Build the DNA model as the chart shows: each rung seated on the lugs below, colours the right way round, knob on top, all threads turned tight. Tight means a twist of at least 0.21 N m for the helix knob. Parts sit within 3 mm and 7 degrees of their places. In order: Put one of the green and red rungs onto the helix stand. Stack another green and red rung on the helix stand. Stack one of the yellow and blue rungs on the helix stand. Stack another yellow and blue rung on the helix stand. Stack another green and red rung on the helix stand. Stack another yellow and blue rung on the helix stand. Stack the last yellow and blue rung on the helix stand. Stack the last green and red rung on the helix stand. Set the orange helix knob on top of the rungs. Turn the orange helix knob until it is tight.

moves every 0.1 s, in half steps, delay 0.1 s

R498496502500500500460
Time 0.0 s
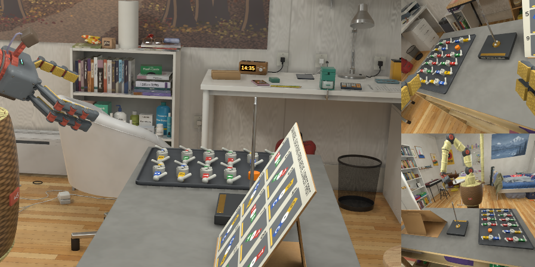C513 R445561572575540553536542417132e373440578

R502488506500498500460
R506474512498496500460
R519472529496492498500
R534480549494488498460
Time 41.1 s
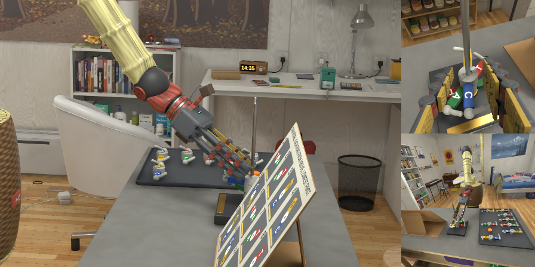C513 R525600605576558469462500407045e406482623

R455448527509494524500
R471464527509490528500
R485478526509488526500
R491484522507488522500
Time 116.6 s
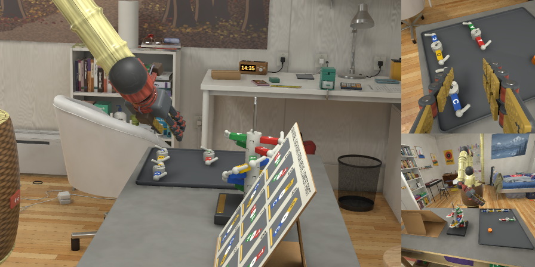C513 R481598661522558579596500473045e394482615

R471556537502460500500
R479546523500474500500
R488534512500488498500
R494516502500496498500
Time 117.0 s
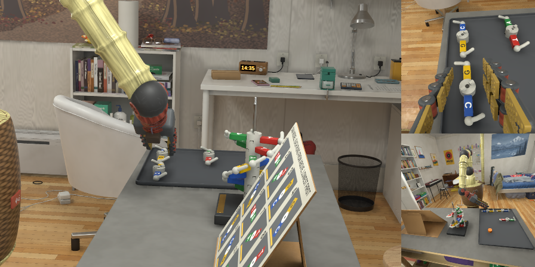C513 R477609667505558581600500494045e405490616

Re560472494
R498496498
Re554468494
Re556468496
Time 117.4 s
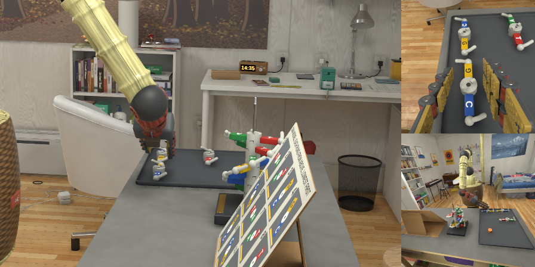C513 R477610667504558581600500495045e405491616

Re554468494
Re556468496
R500496498
Re556468494
Re556468496
Re556468496
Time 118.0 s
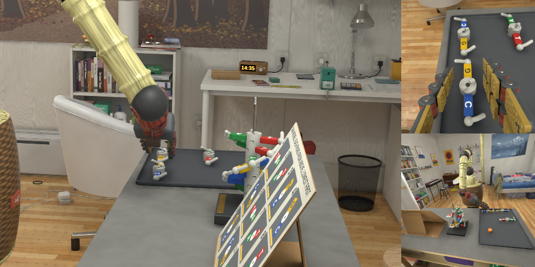C513 R477610667504558581600500495045e405491616

Re556468496
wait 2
R496514502e526504499
R496530506
R498540508500502500500
R496538506
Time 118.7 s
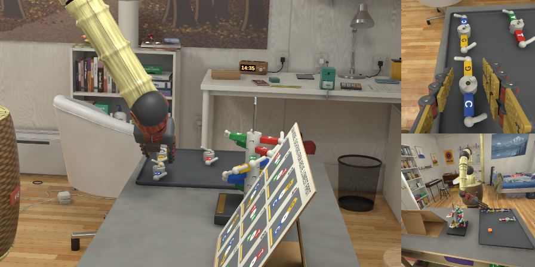C513 R477614668504558581600500495045e409491616

R496528506
R496520504
Re546490498
R498500498
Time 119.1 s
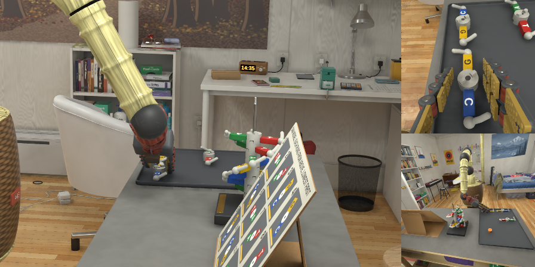C513 R477621669505558582600500494045e412496617

Re536486499
R498498498500500500460
R498498498500500500460
R496496498500500500460
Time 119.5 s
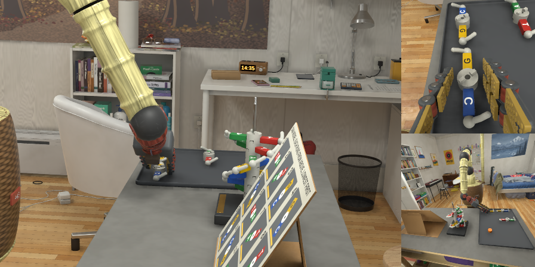C513 R477621669505558581600500494045e414495616

Re520496499
hold
R500496500502500500460
hold
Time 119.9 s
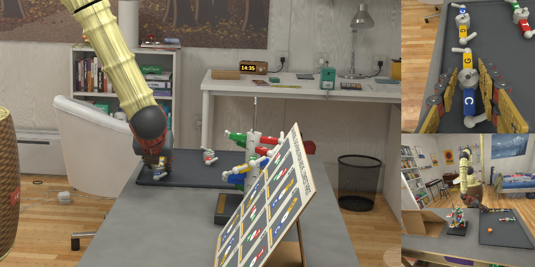C513 R477621669505558581600500494031e415494616

hold
hold
hold
hold
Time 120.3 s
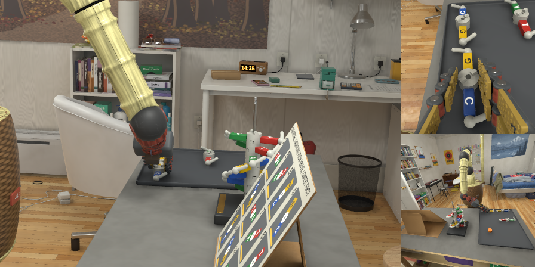C513 R477621669505557582600500494030e415494616

hold
R498474498
R498450498
R506422492
R516406487500502500500
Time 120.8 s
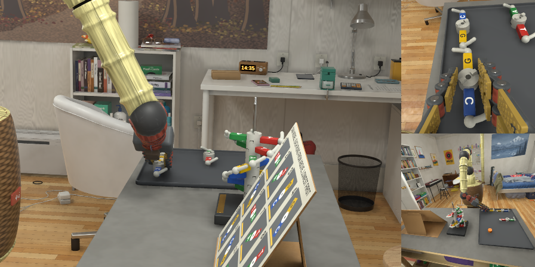C513 R477615669505557582600500493030e412488616

R537390477500504500500
R551382470500506500500
R559378464500508500500
R561382460502510500500
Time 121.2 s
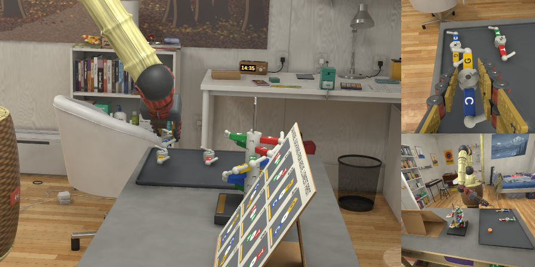C513 R484595665508558581599500490030e407478615

R566388454502512500500
R568394446500516500500
R572404440500522500500
R572416432500526500500
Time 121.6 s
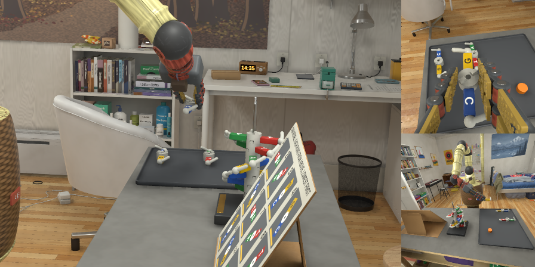C513 R498571655516558580598500481030e404468613

R573428426502530500500
R575434420500534498500
R575444416500536498500
R575450414500538498500
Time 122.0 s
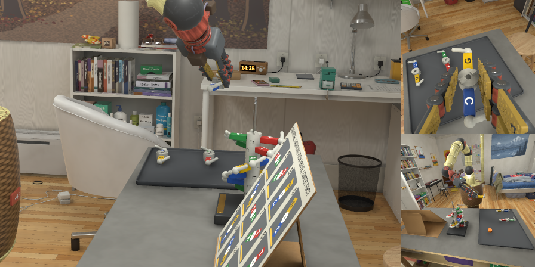C513 R516554638534558574591500458030e403462608

R573458412500542498500
R571460412498544498500
R565466412498546500500
R559472414498550500500
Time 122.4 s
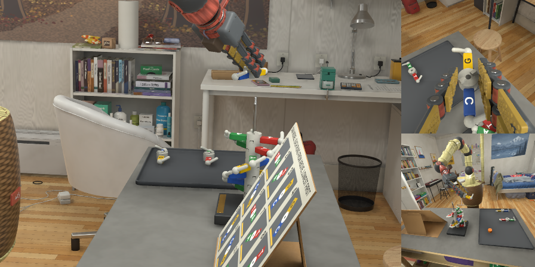C513 R532546619555557561574500433030e403460605

R545482417498554498500
R529492425498558498500
R508508442498556500500
R491518458498548500500
